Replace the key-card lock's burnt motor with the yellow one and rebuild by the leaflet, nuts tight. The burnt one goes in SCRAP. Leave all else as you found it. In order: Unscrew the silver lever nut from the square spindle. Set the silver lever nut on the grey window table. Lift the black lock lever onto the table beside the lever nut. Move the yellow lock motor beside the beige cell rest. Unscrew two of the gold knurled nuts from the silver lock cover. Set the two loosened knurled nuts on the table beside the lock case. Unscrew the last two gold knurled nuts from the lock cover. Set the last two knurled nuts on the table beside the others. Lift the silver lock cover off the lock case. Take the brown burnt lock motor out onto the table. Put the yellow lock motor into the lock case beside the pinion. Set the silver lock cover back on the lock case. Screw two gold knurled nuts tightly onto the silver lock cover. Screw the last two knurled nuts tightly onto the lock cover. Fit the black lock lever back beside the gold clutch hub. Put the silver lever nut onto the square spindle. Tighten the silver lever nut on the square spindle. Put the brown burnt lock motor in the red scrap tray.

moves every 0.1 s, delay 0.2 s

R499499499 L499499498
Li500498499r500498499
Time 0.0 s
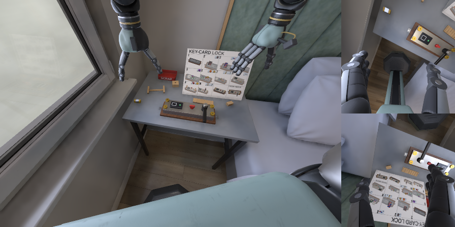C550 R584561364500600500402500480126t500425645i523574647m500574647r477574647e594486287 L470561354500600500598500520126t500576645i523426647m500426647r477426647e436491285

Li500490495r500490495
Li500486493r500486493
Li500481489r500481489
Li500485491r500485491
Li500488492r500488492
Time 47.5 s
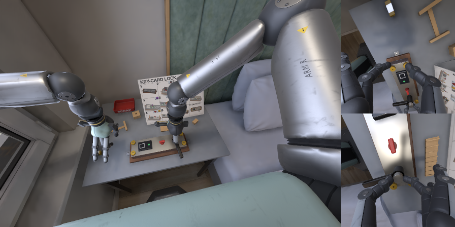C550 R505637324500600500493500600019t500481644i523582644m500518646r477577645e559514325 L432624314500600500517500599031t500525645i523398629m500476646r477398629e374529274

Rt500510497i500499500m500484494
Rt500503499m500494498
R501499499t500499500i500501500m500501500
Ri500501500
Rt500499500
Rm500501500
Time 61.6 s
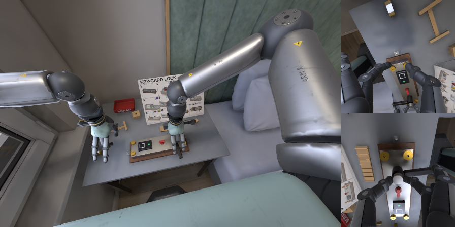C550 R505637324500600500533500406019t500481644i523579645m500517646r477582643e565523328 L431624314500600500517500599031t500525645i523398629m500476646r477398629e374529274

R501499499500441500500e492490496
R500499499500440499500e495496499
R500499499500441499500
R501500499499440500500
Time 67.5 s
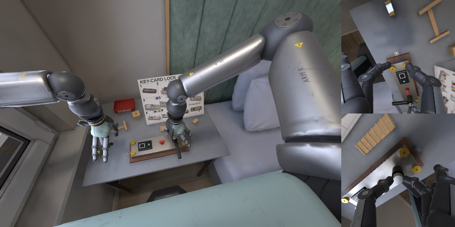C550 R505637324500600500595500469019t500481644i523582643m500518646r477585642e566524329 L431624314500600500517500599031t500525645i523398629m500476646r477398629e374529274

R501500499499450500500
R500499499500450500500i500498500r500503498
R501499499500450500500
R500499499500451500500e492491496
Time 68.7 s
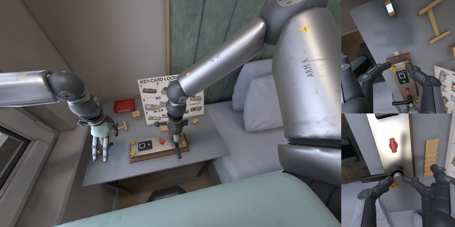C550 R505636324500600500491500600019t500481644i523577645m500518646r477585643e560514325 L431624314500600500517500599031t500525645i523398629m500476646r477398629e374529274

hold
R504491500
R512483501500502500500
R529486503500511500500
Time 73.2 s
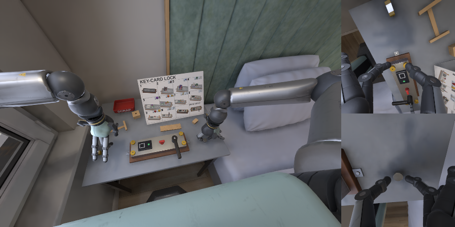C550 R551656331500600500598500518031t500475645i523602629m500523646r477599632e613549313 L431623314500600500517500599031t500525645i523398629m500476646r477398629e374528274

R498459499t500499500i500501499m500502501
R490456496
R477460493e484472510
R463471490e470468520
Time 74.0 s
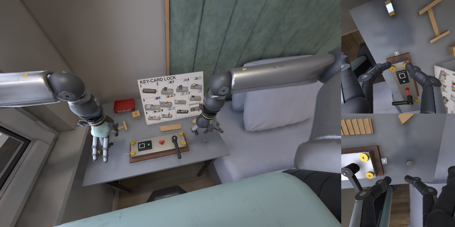C550 R537632327500600501598500518030t500475645i523602629m500522647r477602629e604534318 L431624314500600500517500599031t500525645i523398629m500476646r477398629e374529275

R452499485500500501500e451497518
R460499487e458493512
R469499490e464488506
R482499494e477489502
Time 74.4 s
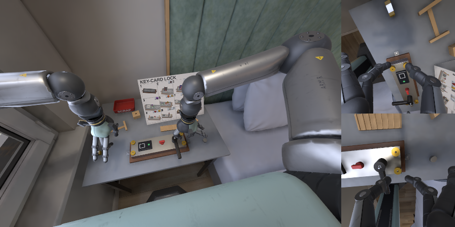C550 R515632321501600500598499518030t500475645i523602629m500523647r477602629e581533328 L431624314500600500517500599031t500525645i523398629m500476646r477398629e374529274

R493499497
hold
hold
hold
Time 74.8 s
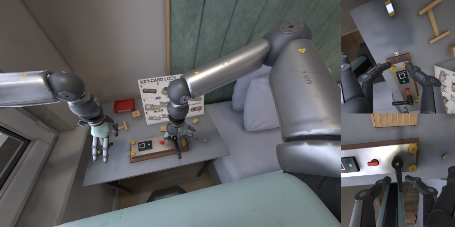C550 R506632318501600500598499518030t500475645i523602629m500523647r477602629e570529329 L432624314500600500517500599031t500525645i523398629m500476646r477398629e374529274

R502509498503499501500
R503518497505499502500
R503520497505499502500
R502518498
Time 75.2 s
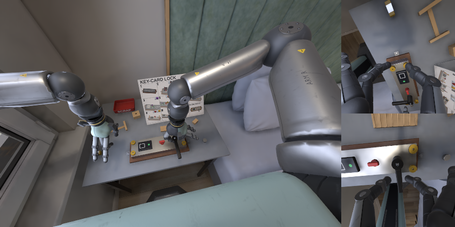C550 R506634318500600502598500518030t500475645i523602629m500523647r477602629e570530330 L431624314500600500517500599031t500525645i523398629m500476646r477398629e374529274

R501514498501499501500
R500509499
R501504499
R501501499501500500500
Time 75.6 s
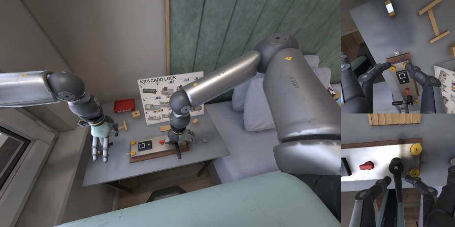C550 R507642317498600506598501520030t500475645i523602629m500523647r477602629e570535331 L431624314500600500517500599031t500525645i523398629m500476646r477398629e374529274

hold
hold
Rt500501500m500498500
Rt500504500m500495500
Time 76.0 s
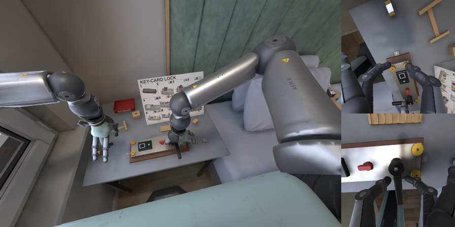C550 R507643317497600507598501520030t500475645i523602629m500523647r477602629e569536331 L431624314500600500517500599031t500525645i523398629m500476646r477398629e374529274

Rt500508500m500492500
Rt500510500m500495500
Rt500504500m500495500
Rt500504500m500495500
Rt500505498i500500501m500490496r500499501
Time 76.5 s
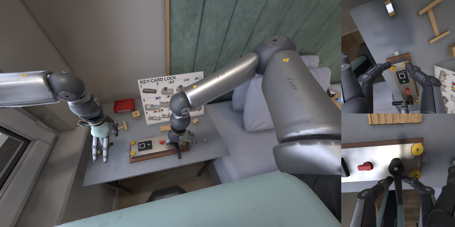C550 R507643317497600507598501520018t500481645i523602629m500517647r477602629e569536331 L431624314500600500517500599031t500525645i523398629m500476646r477398629e374529274

Rt500518492i500498502m500472486r500495504
Rt500529484i500494505m500459472r500494505
Rt500531482i500494505m500457469r500494505
Rt500531482i500494505m500456469r500494505
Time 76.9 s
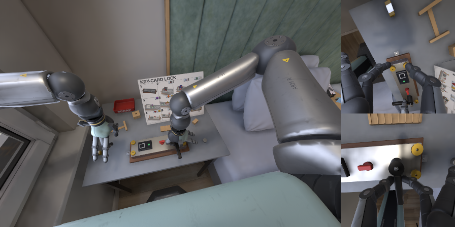C550 R507643317497600507598501520013t500483645i523602629m500514646r477601630e569536331 L431624314500600500517500599031t500525645i523398629m500476646r477398629e374529274

R499498501497501498500i500494505m500456468r500493505
R497496503495501497500i500493505r500493504
R497494502497501497500i500493504r500493504
R498494500i500493504r500493504
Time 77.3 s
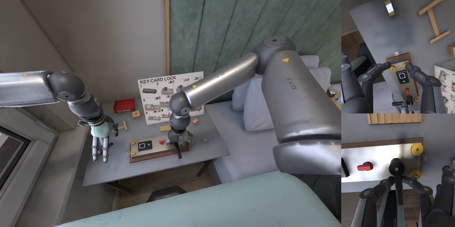C550 R507643318499600505598500519011t500485644i523595635m500513646r477593637e569536331 L431624314500600500517500599031t500525645i523398629m500476646r477398629e374529274

R500493499501500499500i500493504r500493504
R500492499i500493504r500493504
R500494499i500493504r500493503
Ri500494503
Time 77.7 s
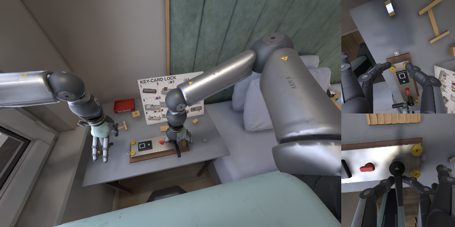C550 R506641318502600503598498518011t500485644i523586641m500514646r477584642e567535331 L431624314500600500517500599031t500525645i523398629m500476646r477398629e374529274

hold
hold
R501487500
R502476501e508482495
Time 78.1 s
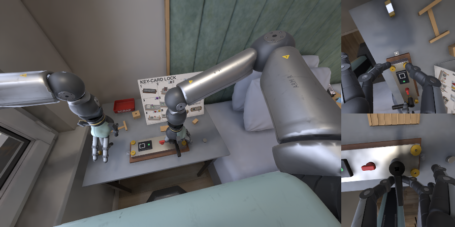C550 R506640318502600503598497519011t500485644i523579645m500514646r477577645e566534331 L431624314500600500517500599031t500525645i523398629m500476646r477398629e374529274

R511471505e518479492
R522473511e529482489
R536483519502500500500
R545495524504500501500
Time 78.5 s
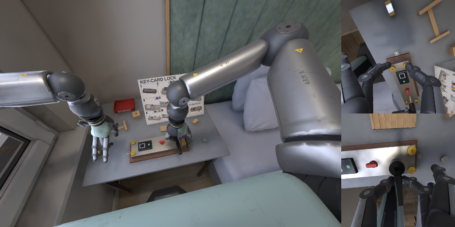C550 R508631319502600503598498519011t500485644i523578645m500513646r477577645e571528329 L431624314500600500517500599031t500525645i523398629m500476646r477398629e374529274

R549499526506500501500
R549502525508500501500
R541511521510500501500
R532523516510501501500e528517488
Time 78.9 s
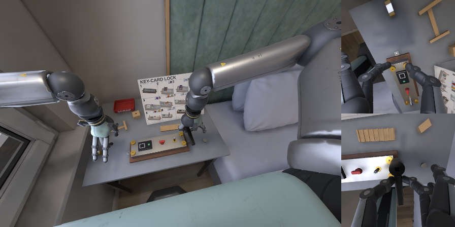C550 R525627329500600508598498519011t500485644i523578645m500513646r477577645e591526322 L431624314500600500517500599031t500525645i523398629m500476646r477398629e374529274

R517537508508501500500
R505546502506500500500
R499543498504500500500e497535509
R499534498502500500500e498531506
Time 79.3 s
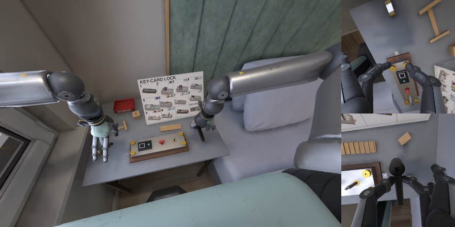C550 R538637337499598521598498517011t500485644i523578645m500513646r477577645e604534317 L431624314500600500517500599031t500525645i523398629m500476646r477398629e374529274

R499524498
R499515498
R499510498
R500507499
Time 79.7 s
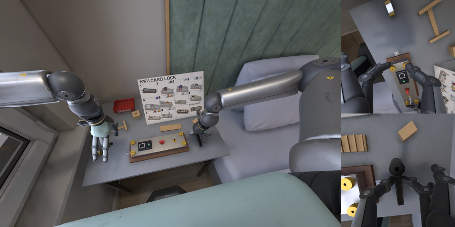C550 R539652337499597524598497517011t500485644i523578645m500513646r477577645e603546320 L431623314500600500517500599031t500525645i523398629m500476646r477398629e374528274

R500503499
R500500499
hold
hold
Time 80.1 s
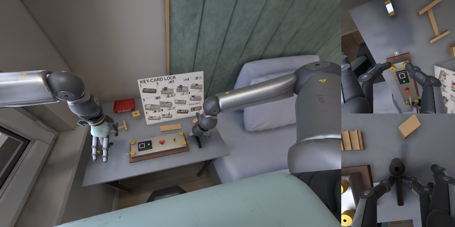C550 R539656337499597525598497517011t500485644i523578645m500513646r477577645e602548320 L431623314500600500517500599031t500525645i523398629m500476646r477398629e374528274

Rt500516493m500474487
Rt500499500m500499500
Rm500501500
hold
R500500499t500500499
Rt500499500i500502499m500500499r500502499
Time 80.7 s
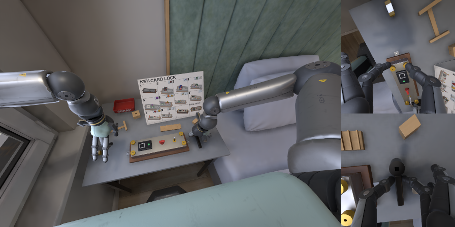C550 R539656337499597525598497517015t500483644i523578645m500516647r477577645e602548320 L431623314500600500517500599031t500525645i523398629m500476646r477398629e374528274

Rt500495500i500503499m500504499r500503499
Rt500491501i500513493m500508500r500514493
Ri500515491r500517491
Rt500496501i500513491m500503501r500516490
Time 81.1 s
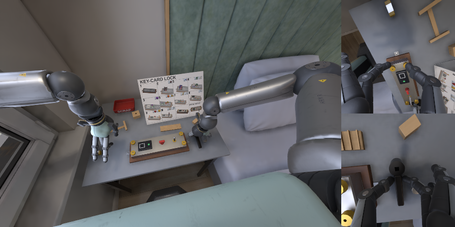C550 R539656337499597525598497517018t500482644i523580644m500517646r477579644e602548320 L431623314500600500517500599031t500525645i523398629m500476646r477398629e374528274

R500496499i500512491r500511492
R500490499i500509493
R500489500r500504496
Rr500503497
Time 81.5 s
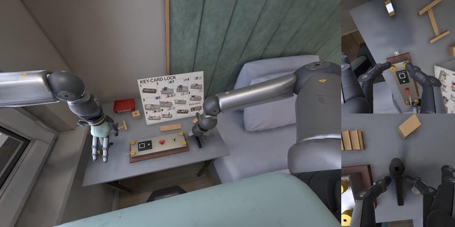C550 R539656337499597525598497517031t500475645i523596634m500523647r477598634e602548320 L431623314500600500517500599031t500525645i523398629m500476646r477398629e374528274

Rr500503497
Ri500501499
hold
R500494499 L497496503t500497500m500503500e501496500
R500483499 L491490509t500492498i500502501m500512497r500502501e502487497
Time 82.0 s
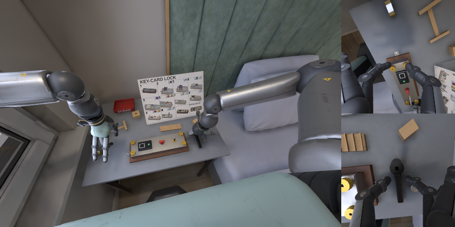C550 R539653337499597525598497517030t500475645i523602630m500523647r477599632e603546320 L431623314500600500517500599031t500525645i523398629m500476646r477398629e374528274

R500475499499508502500 L483483518t500498500i500499500m500501500r500499500e501484494
R500473500496524505500 L476477525t500495499i500499500m500505499r500499500e502485494
R500473500494536507500r500504496 L472474530499498501500t500501500m500497501e508478497
R501474500493542508500 L470471533499494502500m500498501e515477504
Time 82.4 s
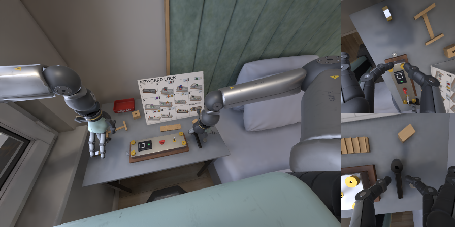C550 R538647337498597524599498513030t500475645i523602629m500523647r477599632e604543319 L427620318500600500517500599020t500521644i523399630m500483645r477399630e374524273

R504476500493545507500 L470470534499492504500t500502501e521476509
R508477499493547506500 L469470534498491505500i500499499r500499499e526476514
R514481498493547505500e510490490 L469469534498490506500i500498498r500498498e529481518
R520486497492547504500e512489488 L469470534498490506500e534483520
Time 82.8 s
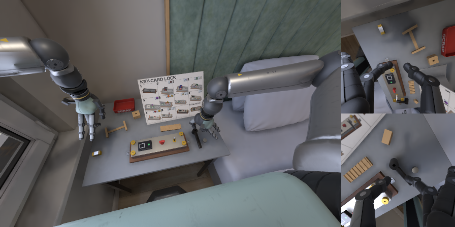C550 R539636337499599515588507454030t500475645i523602629m500523647r477600632e606538317 L415608333497600498510502600023t500522644i523399631m500480646r477399631e380515273

R524491496493542502500e515495486 L469470534499491506500e538485522
R528494496495534501500e518501485 L468469534499491506500e543491527
R523497496496523500500 L472470523499491506500
R511498497 L477471505500491506500e524491509
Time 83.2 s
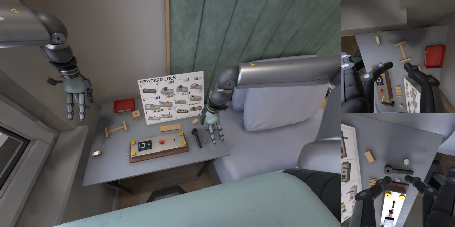C550 R547630336499600504539504408030t500475645i523602629m500523647r477600632e612535311 L401595348490599494495506600024t500522645i523399631m500480647r477399631e393507280

L485478482500491506500e507483491
L498489460500491506500e491478475
L507498447499493504500e480479465
L511500444e475484463
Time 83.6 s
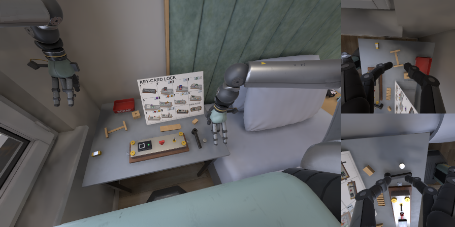C550 R553630334499600500519500402030t500475645i523602629m500523647r477600632e616535306 L391583351483598490481506598024t500522645i523399631m500480647r477399631e403501282

L512501445e473490462
L512503445e474496463
L511512451e476503472
L508528460e477511484
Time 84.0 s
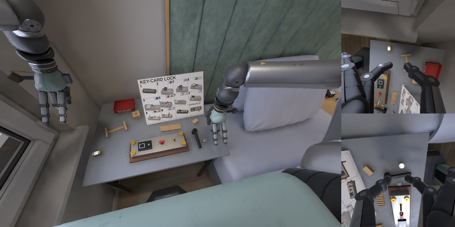C550 R553630335499600500520500402030t500475645i523602629m500523647r477600632e616535307 L394583328480597489474505597024t500522645i523399631m500480647r477399631e392494266

L505542474e482518499
L502550489e486524513
L501554497e487529521
L500554499500499500500
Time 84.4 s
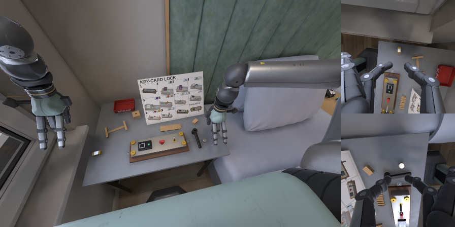C550 R553629335500600500520500402030t500475645i523602629m500523647r477600632e616535308 L398594312480597489474506597024t500522645i523399631m500480647r477399631e382497257

L500554498
L500553498e491537521
L500552499e491539519
L500551499e492542517
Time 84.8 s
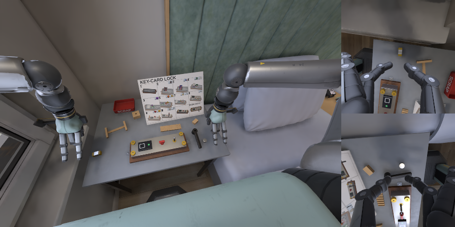C550 R553630335500600500520500402030t500475645i523602629m500523647r477600632e616536307 L398619311480597488474507596024t500522645i523399631m500480647r477399631e378510266

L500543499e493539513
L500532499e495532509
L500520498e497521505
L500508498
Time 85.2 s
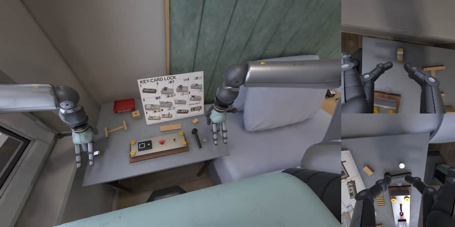C550 R553629335500600500520500402030t500475645i523602629m500523647r477600632e616535307 L398640311480597488474507596024t500522645i523399631m500480647r477399631e374527273

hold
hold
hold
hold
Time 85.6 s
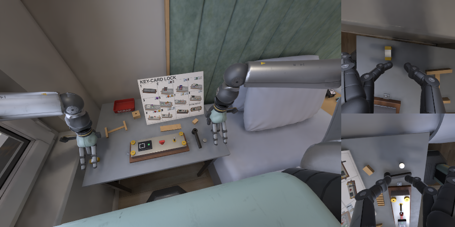C550 R553629335500600500520500402030t500475645i523602629m500523647r477600632e616535307 L398646311480597488474506596024t500522645i523399631m500480647r477399631e373533274

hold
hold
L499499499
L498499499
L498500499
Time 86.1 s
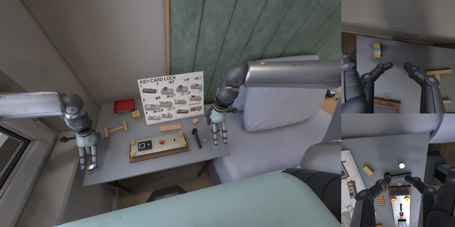C550 R553629335500600500520500402030t500475645i523602629m500523647r477600632e616535307 L398646311480597488474506596024t500522645i523399631m500480647r477399631e373532274

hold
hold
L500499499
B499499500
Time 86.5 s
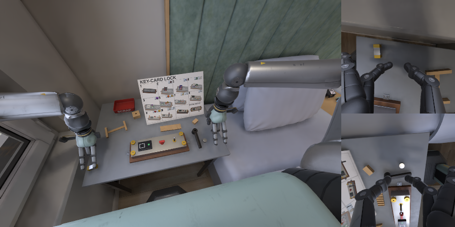C550 R553629335500600500520500402030t500475645i523602629m500523647r477600632e616535307 L398646311480597488474506596024t500522645i523399631m500480647r477399631e372533274

B492495500
B481488500
B472482500
B474482500
B485490500
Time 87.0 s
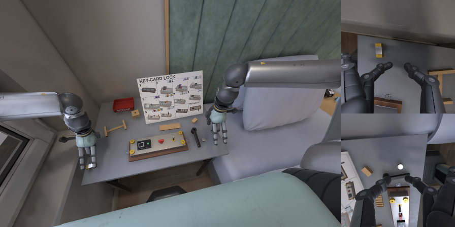C551 R554630334500600499520499402030t500475645i523602629m500523647r477600632e618535306 L398646310481597488474507596024t500522645i523399631m500480647r477399631e374532272

hold
hold
hold
hold
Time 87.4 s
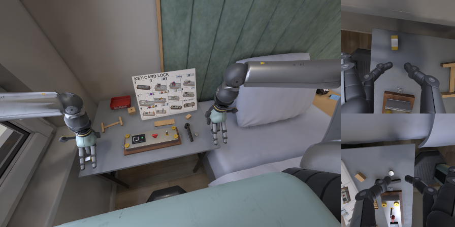C550 R552630336499600500520501402030t500475645i523602629m500523647r477600632e614536309 L397645312480597489474505596024t500522645i523399631m500480647r477399631e370533276

hold
hold
hold
hold
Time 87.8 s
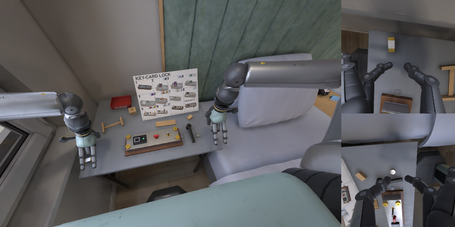C550 R553629335500600500520500402030t500475645i523602629m500523647r477600632e616535307 L398645310480597489474506596024t500522645i523399631m500480647r477399631e372532274

hold
L494499491500497500500
L489499483500494500500
L487500480
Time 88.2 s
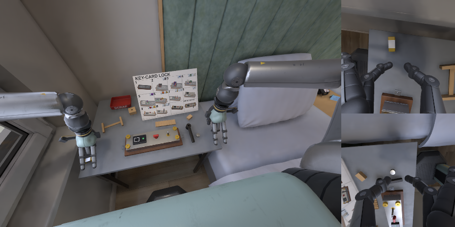C550 R553630335500600500520500402030t500475645i523602629m500523647r477600632e616535307 L398646310480597488474506596024t500522645i523399631m500480647r477399631e373533274

L488500482
L493500489
hold
hold
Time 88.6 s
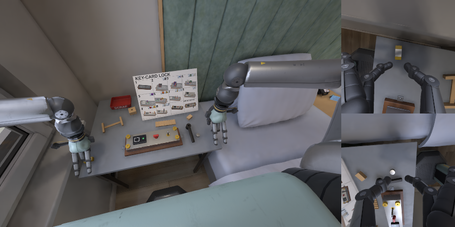C550 R553629335500600500520500402030t500475645i523602629m500523647r477600632e616535307 L393646304481597487469506595024t500522645i523399631m500480647r477399631e367533267

hold
L500499499
L500503499
L499511499
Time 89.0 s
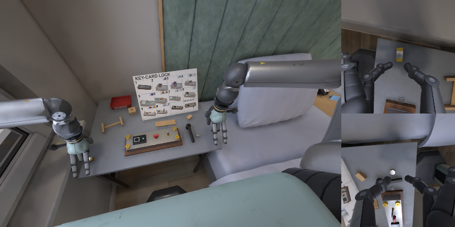C550 R553630335500600500520500402030t500475645i523602629m500523647r477600632e616535307 L392646303481597487469506595024t500522645i523399631m500480647r477399631e367534266

L499517500e500517506
L499519500500500501500e498519504
L499517499
L500513499
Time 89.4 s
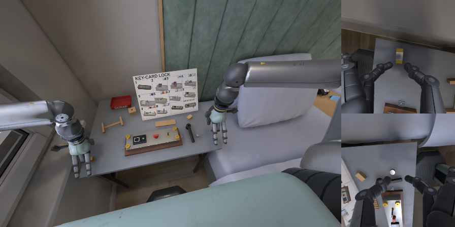C550 R553630335500600500520500402030t500475645i523602629m500523647r477600632e616535307 L392650303481597487469506595024t500522645i523399631m500480647r477399631e367537267

L501509499e498511500
L500507499e498512500
L500504499e499509500
Le501503502
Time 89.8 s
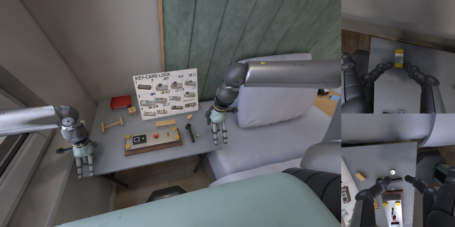C550 R553629335500600500520500402030t500475645i523602629m500523647r477600632e616535307 L392656303480597487469506595024t500522645i523399631m500480647r477399631e366542268

L500500499
hold
hold
Lt500496500i500498498m500503500r500498498
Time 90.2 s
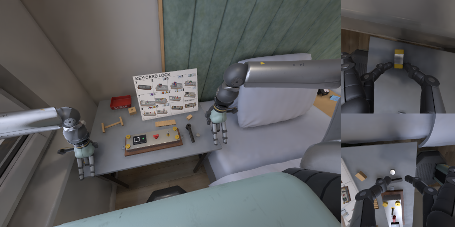C550 R553630335500600500520500402030t500475645i523602629m500523647r477600632e616535307 L392658303480597487469506595024t500522645i523399631m500480647r477399631e366545268

Lt500494500m500505500
Lm500505500
Lm500502500
Lt500494498i500499499m500508497r500499499
Lt500489495i500502501m500517493r500502501
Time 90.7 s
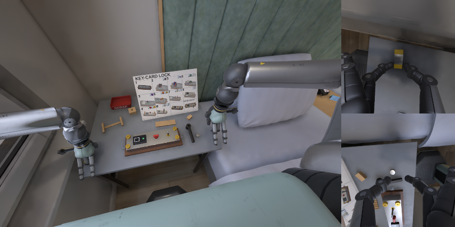C550 R553630335500600500520500402030t500475645i523602629m500523647r477600632e616536307 L392658303480597487469506595017t500518645i523400632m500483647r477400632e366545268

Lt500486493i500505504m500522489r500505504
Li500506504m500521490r500506504
Lt500486494i500504503m500522490r500504503
Li500502502r500502502
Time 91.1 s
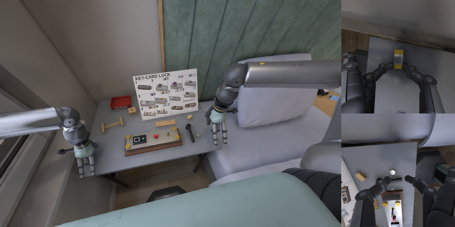C550 R553630335500600500520500402030t500475645i523602629m500523647r477600632e616536307 L392658303480597487469506595014t500517644i523406636m500485646r477406636e366545268

hold
hold
L500493499i500501501r500501501
L500486499
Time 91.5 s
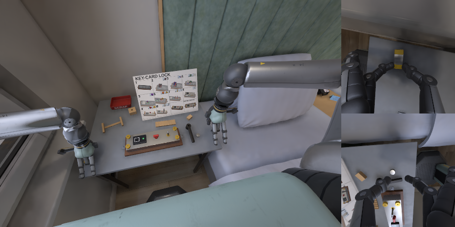C550 R553630335500600500520500402030t500475645i523602629m500523647r477600632e616536307 L392658303480597487469506595014t500517644i523410640m500485646r477410640e366545268

L501480499
L501478499
L501485500
hold
